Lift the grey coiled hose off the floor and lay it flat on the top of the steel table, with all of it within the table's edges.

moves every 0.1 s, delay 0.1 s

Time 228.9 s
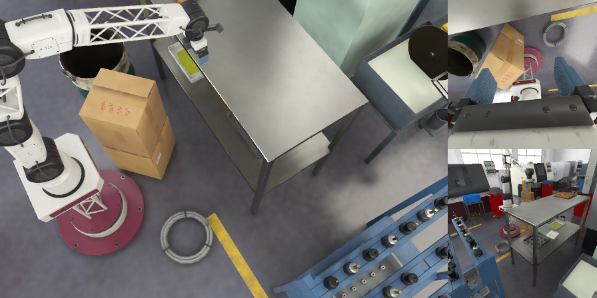C567 R469807488500600500552500415094e336710419

hold
R498504497
R496511493500499500500
R493519488500497500500
R491526484500496500500
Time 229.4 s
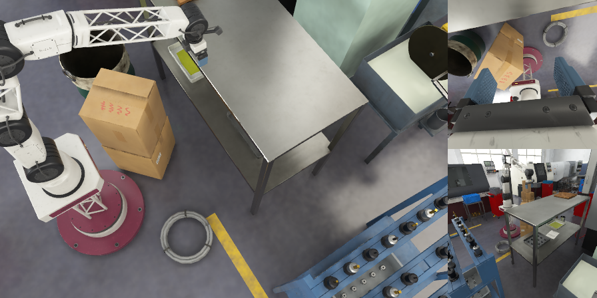C567 R468810486500600500553500415094e336710419

R488531479500495500500
R486538476500493500500
R484543473500492500500
R484544471500491500500
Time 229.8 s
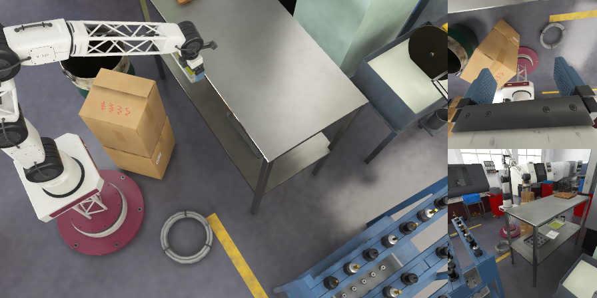C567 R463825476500600500561500420094e334710416

R483544471500491500500
R483545472500490500500
R483545471500489500500
R483545471500489500500
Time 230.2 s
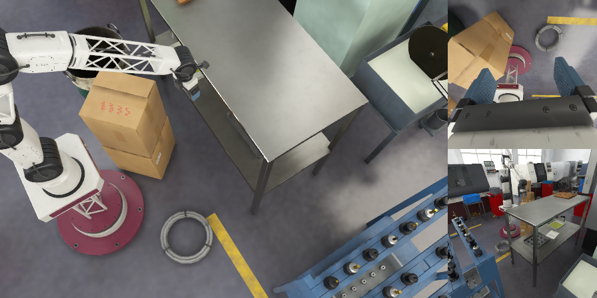C567 R456844464500600500571500430094e333710414

R483545471499489500500
R483545471499488500500
R483545471500488500500
R483545470500488500500
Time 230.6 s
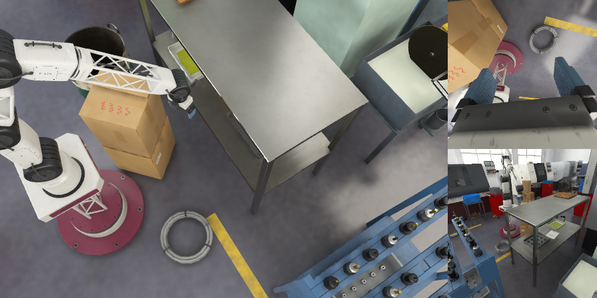C567 R449863451500600500582500443094e335712413

R483545471500488500500
R483545471500488500500
R483545471500488500500
R484545471500489500500
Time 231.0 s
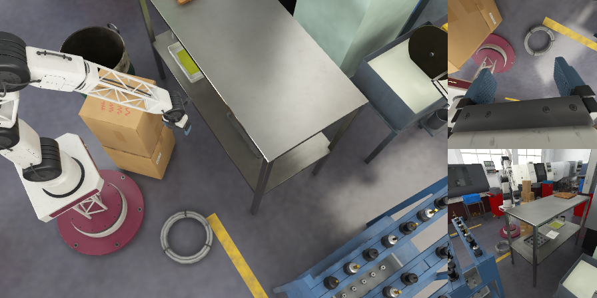C567 R442883439500600500591500459094e341715412

R483545471500489500500
R483545471499489500500
R483545471499490499500
R483545471500490500500
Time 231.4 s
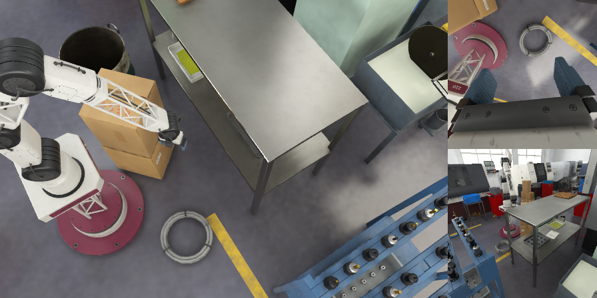C567 R435902426500600500597500474094e350720410

R484545471500491500500
R484545472500492500500e535518492
R483546472500492500500e537520491
R483546472500493499500
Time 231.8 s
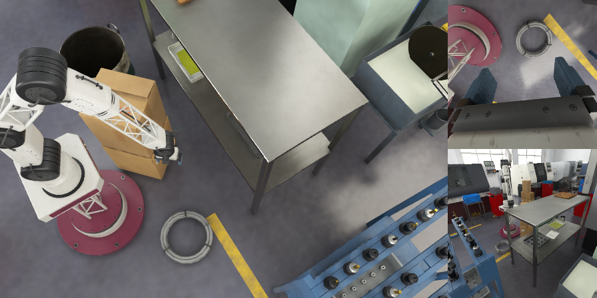C567 R428921414500600500599501487094e364727407

R484547473499494499500
R485547474499495500500
R485547474500496500500
R484547474500498500500
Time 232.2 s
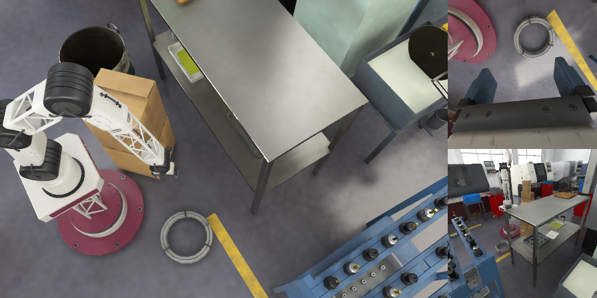C567 R422941403500600500600500496094e380738402

R485546475499501500500
R487545477499504500500e540536480
R487546478500505500500e539539478
R487547478500505499500e530543476
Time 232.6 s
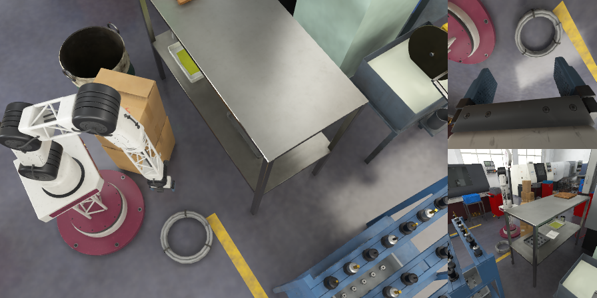C567 R416961392499600500600501494094e397753394

R487549478500506499500e524546475
R488549478500506500500e524548474
R488550479500506500500e526550473
R488551480500506500500e526552473
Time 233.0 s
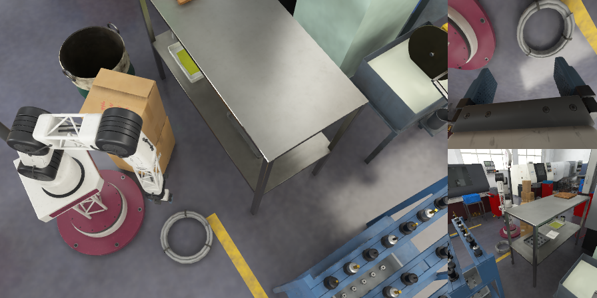C567 R411982383500600500599500485094e410773384

R488552481499505500500e525553473
R489551482499505499500e523554473
R490552482500505499500
R490553484500505500500
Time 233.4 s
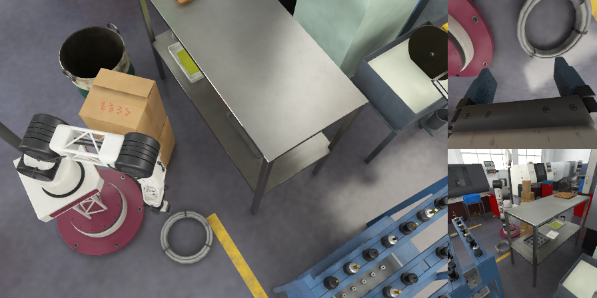C567 R406999374500600500597500478094e421795372

R492553486500504500500
R493553487499504500500
R493554488499504500500
R494554490500503499500
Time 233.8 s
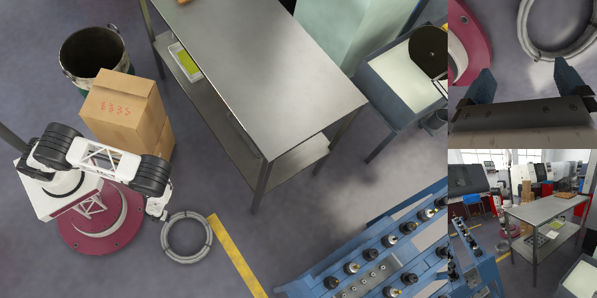C567 R403999368499600500596501472094e428820362

R495553492500502499500
R497549494500502500500
R498543495
R498536497
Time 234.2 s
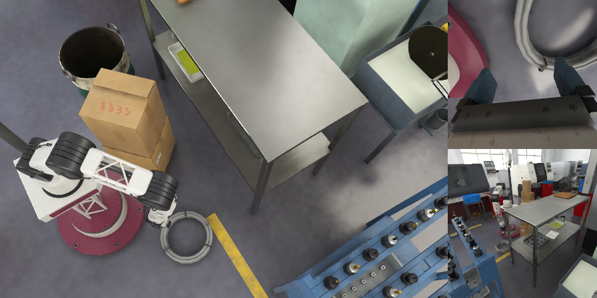C567 R401999365500600500595501468094e432843355

R499528499
R500520500
R500512500
R500506500
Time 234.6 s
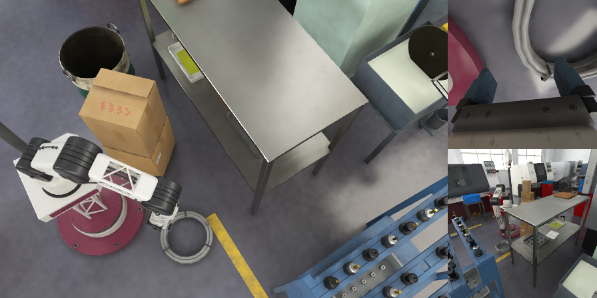C567 R401999364500600500595500468094e433856353

hold
hold
hold
R500506500
R501514501
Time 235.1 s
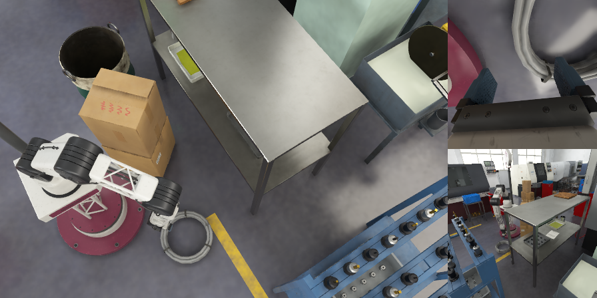C567 R401999364500600500595500468094e433858353

R501521501
R502526501
R502532501
R502537500
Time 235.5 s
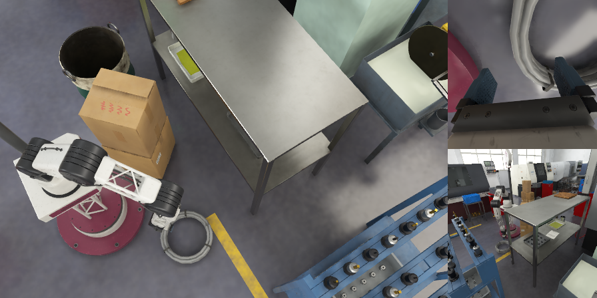C567 R402999365500600500595500468094e434866354

R501540500
R500540500
R500536500
R500530500
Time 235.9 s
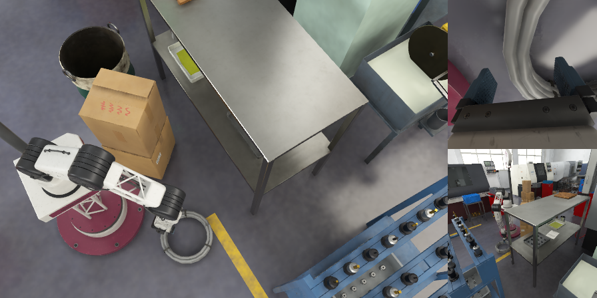C567 R402999365499600500595501468094e434883354

R501523500
R500518500500500499460
R500512500500500499460
R500507500500500500460
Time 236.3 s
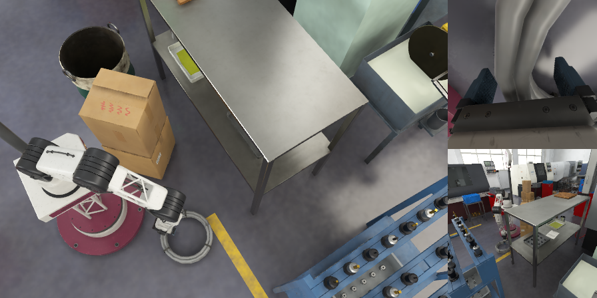C567 R402999365500600500595500468094e433893354

hold
R501504500500500500460
R501504500500500500460
R501504500500500500460
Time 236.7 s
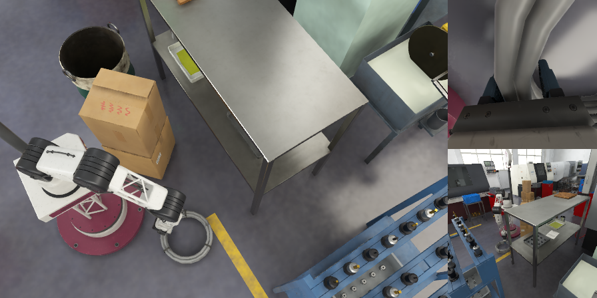C567 R402999365500600500595500468042e433894354

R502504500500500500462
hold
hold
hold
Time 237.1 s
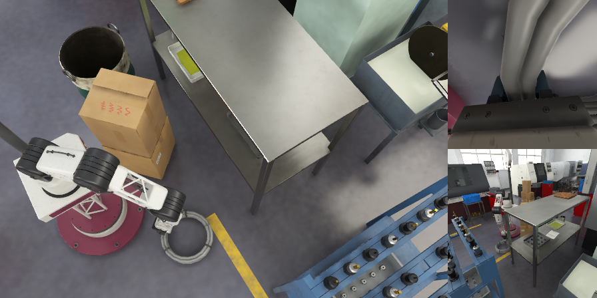C567 R401999365500600500596500470031e433894355

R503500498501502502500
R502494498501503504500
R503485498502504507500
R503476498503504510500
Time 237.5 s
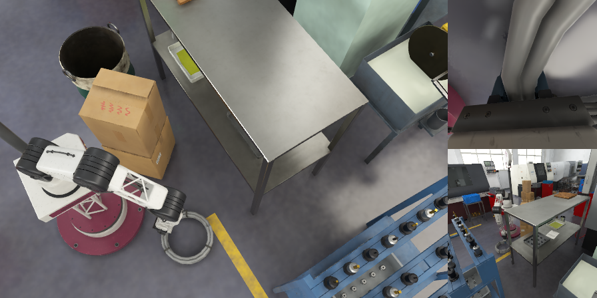C567 R402999365498600500596502472030e434893355

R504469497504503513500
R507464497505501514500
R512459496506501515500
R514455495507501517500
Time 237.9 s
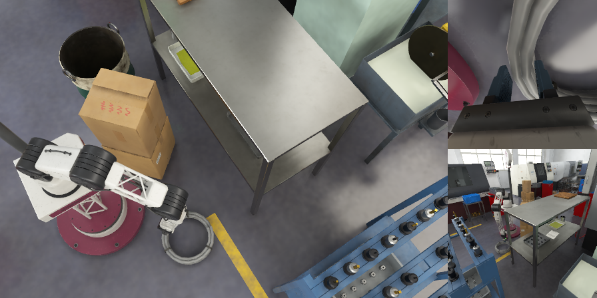C567 R404999365481598506593519470039e437882354

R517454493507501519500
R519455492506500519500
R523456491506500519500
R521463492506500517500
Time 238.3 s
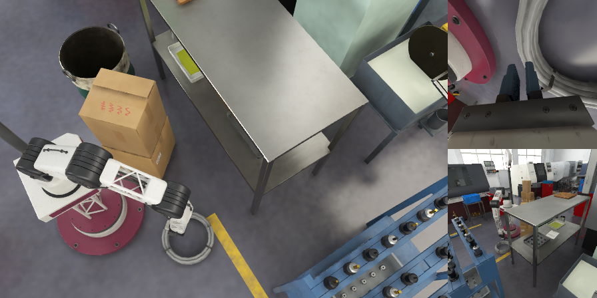C567 R412999362458590514585545472006e441865352

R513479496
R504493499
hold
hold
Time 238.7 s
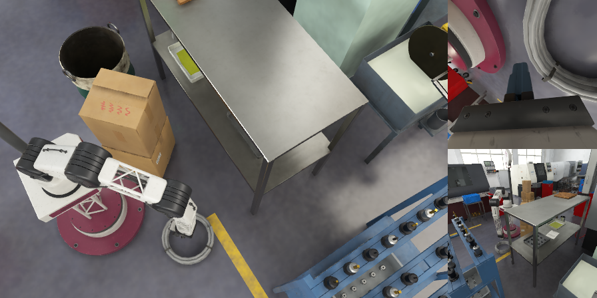C567 R416999360448583517579555474000e443858352

hold
R498503501499500498540
R495506502498500496540
R493508502498500494540
R492508502498500492540
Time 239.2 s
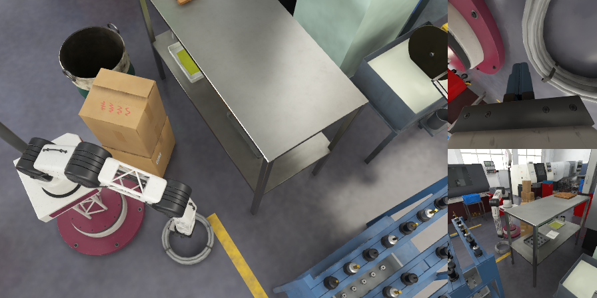C567 R415999361450585516581553473006e443859352

R491509502497500491540
R492510503496500490540
R492511503496500488540
R491511503495500487530
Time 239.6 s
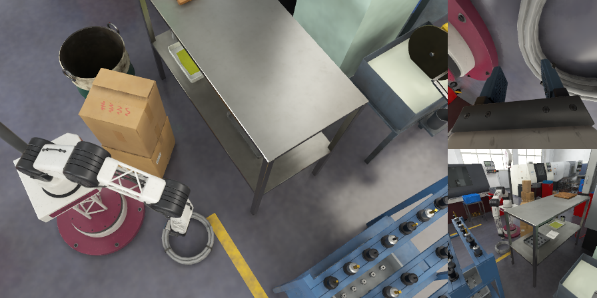C567 R412999362461591513587541471064e441860352

R491512502495500485500
R490514503495500484500e486510503
R489517503494501483500
R490519503494501484500
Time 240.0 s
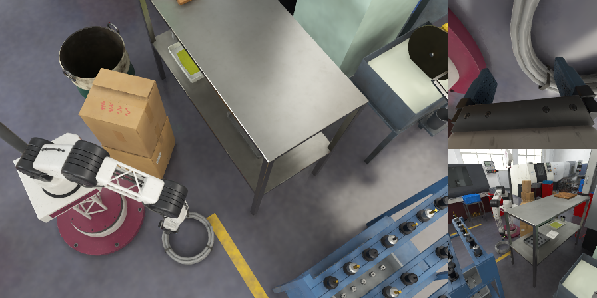C567 R408999363481598506593520469094e437863353

R492525502495500488500
R493531502497500492500
R496534502
R498533501
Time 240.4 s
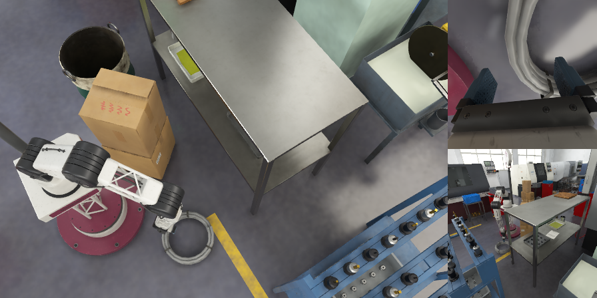C567 R405999363499600500595501468094e434874354

R500530500
R499526500
R500521500
R500516500500500499460
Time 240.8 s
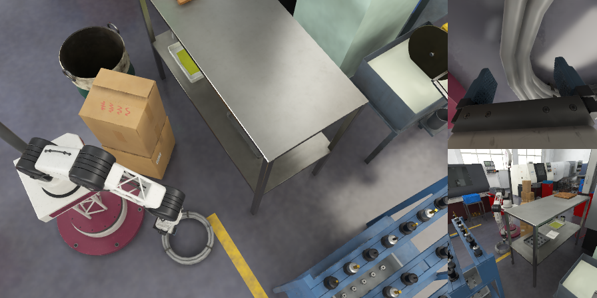C567 R404999364500600500595500468094e433887354

R499512500500500500460
R501508500500500500460
hold
R499501500500500500460
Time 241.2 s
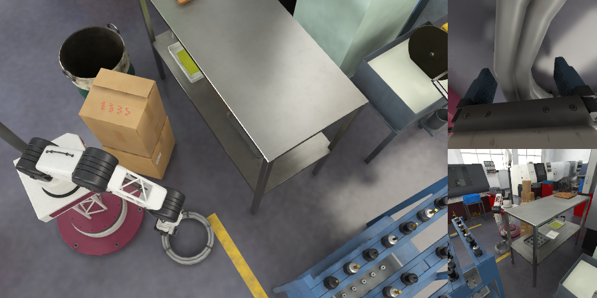C567 R404999364500600500595500468091e433892354

R500500500500500500460
R500500500500500500460
R500500500500500500460
R500500500500500500460
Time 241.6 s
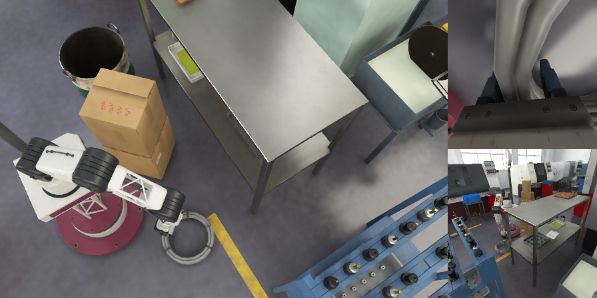C567 R404999364500600500595500468054e433893354

R500500500500500500460
hold
R500500500500500500460
R502500499500500500465
hold
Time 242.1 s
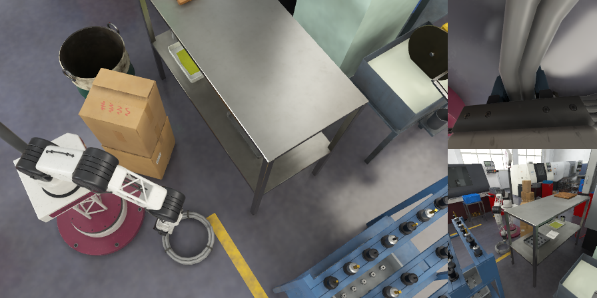C567 R404999364500600500595500468030e433893354

hold
R501500499500502500500
hold
hold
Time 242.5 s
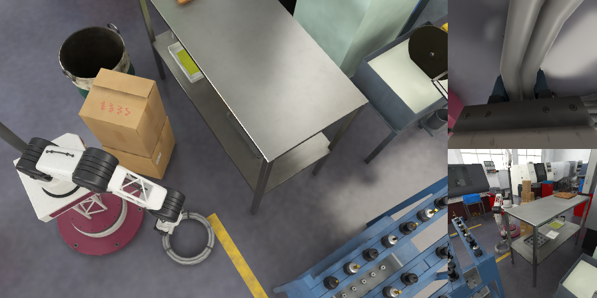C567 R404999364500600500595500469030e433893354

hold
R501494500500502502500
R501489500501502504500
R502481499502501506500
R502475498503501508500
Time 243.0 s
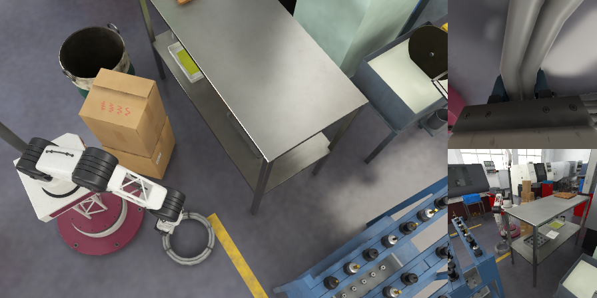C567 R404999364498600501595502469030e433891354

R505469498504501511500
R507464498504501513500
R510458496505501515500
R513454495506501517500
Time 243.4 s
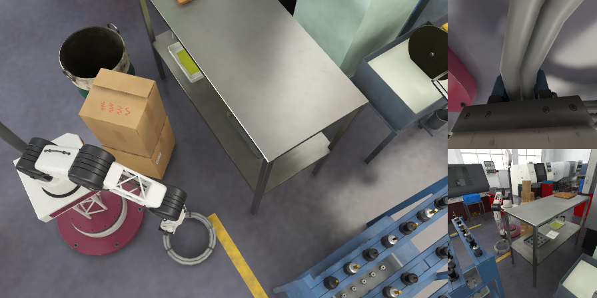C567 R406999363483598506594518469030e436879353

R517453493506501518500
R520454493506501518500
R524455491506501518500
R526457491506501518500
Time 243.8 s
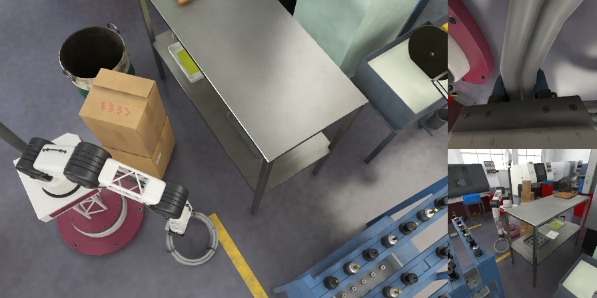C567 R413999361459590514586543472030e440863352

R529460490506501517500
R531462489506501517500
R534465488506500517500
R536468487506500517500
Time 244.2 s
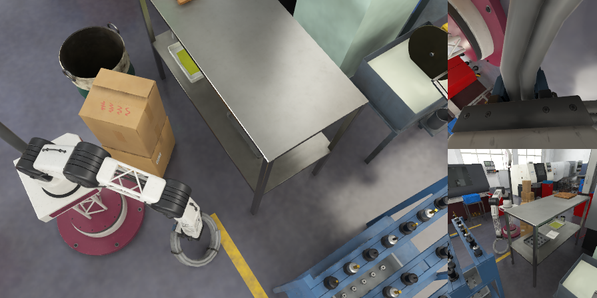C567 R424999357437574521571567477030e443854350

R539467487506500517500
R539465488505501515500
R537459490504501512500
R534453493502500506500
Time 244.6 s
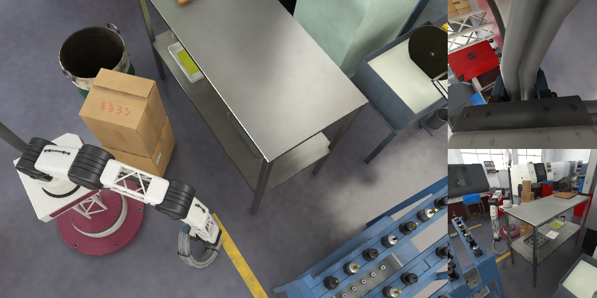C567 R439999352418550528547587484029e447855349

R527447498501500501500
R519445503500502499500
R513446506499503498500
R510451507498504498500
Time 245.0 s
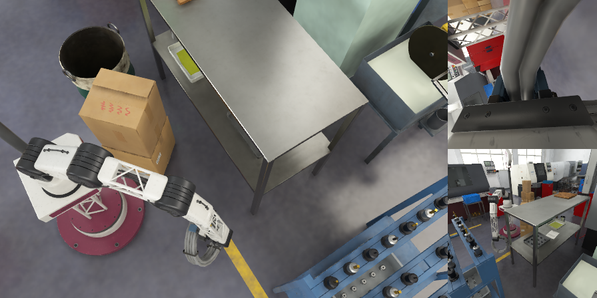C567 R449999352414540531538592487030e448843351

R508459507499504497500
R506467506499504497500
R505474505498503498500
R504481504498502498500
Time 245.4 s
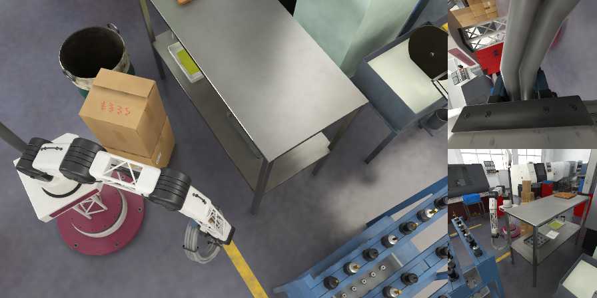C567 R452996355416540536537592485030e445828353

R503488502
hold
hold
R501498499497501497500
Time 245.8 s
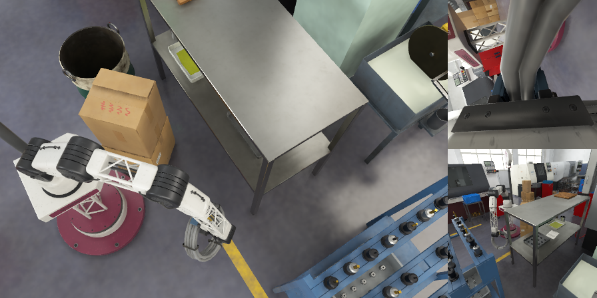C567 R453991356416540537537592485030e444824354

hold
hold
hold
R502492501499501497500
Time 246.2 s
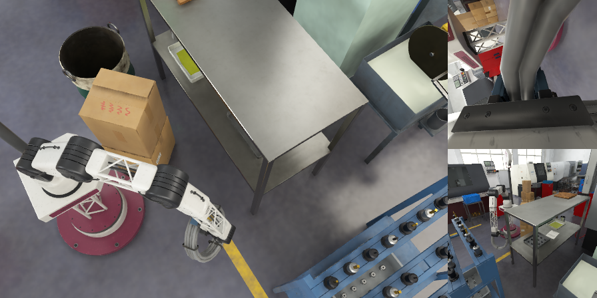C567 R453991356417541537538591483030e443824354

R503486503
R505479504498502497500
R505473506497504498500
R507466507499505497500
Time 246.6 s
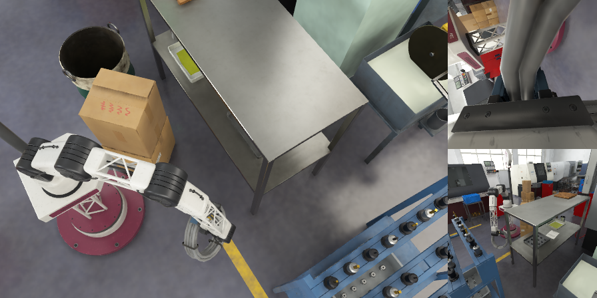C567 R453987357418542539538591482030e442819354

R508460508499506497500
R510453511498508497500
R511447512498509498500
R512444513499509497500
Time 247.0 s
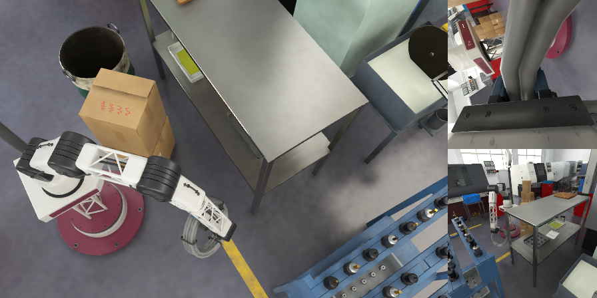C567 R456971361422541547535591478030e437806356

R513444513498510497500
R514444513497510497500
R514444513498510497500
R514444513499510497500
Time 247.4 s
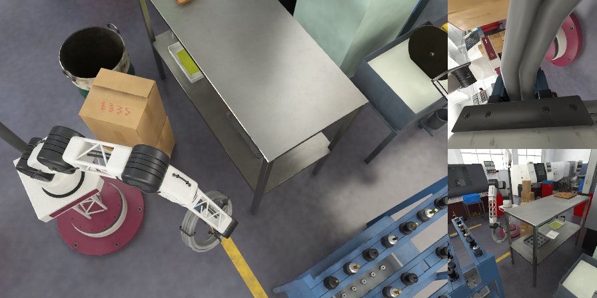C567 R461949367430542558532591473030e429788359

R514444513498511498500
R515444512497511498500
R516443512498511497500
R516444512498511496500
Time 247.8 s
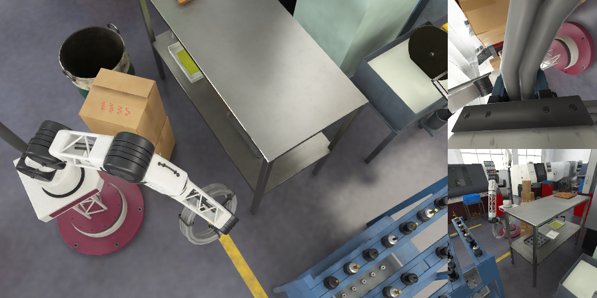C567 R466926374441541569526591468030e419771363

R516444512498512497500
R516444511497512498500
R517443510498512498500
R517443510497511497500
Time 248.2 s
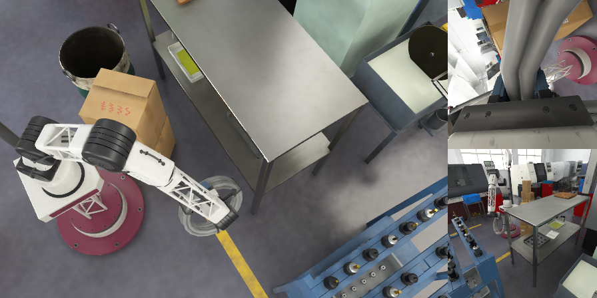C567 R472904379455541579520591464030e407756366

R517444510497511497500
R517443509498512498500
R517443508498512498500
R517444508497511498500
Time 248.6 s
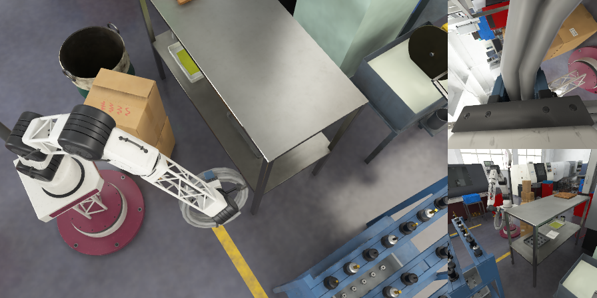C567 R479881384471541586513591461030e394743371

R517444508497511498500
R517443507498511498500
R517443506498511498500
R517444506497510498500
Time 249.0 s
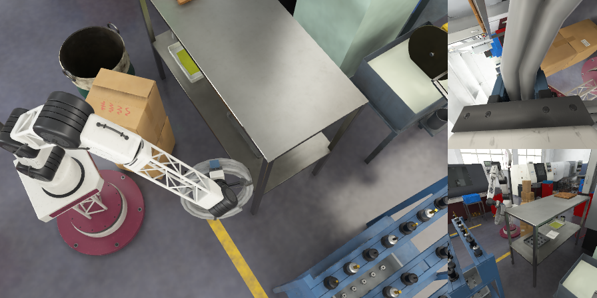C567 R486858388487541590506591460030e381732376

R516443506497510498500
R516444506497510498500
R516444506498510498500
R516444506498509499500
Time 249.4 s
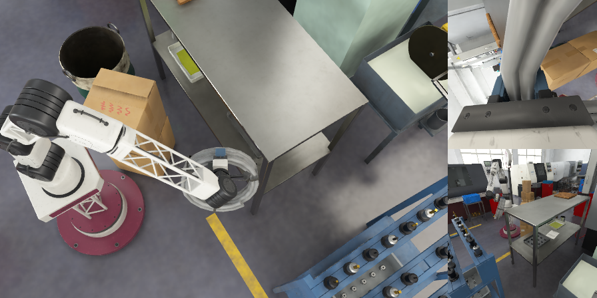C567 R493835391503541591499591459030e368724380

R516445507497509499500
R516445508497509499500
R517444508498508498500
R517445508498507499500
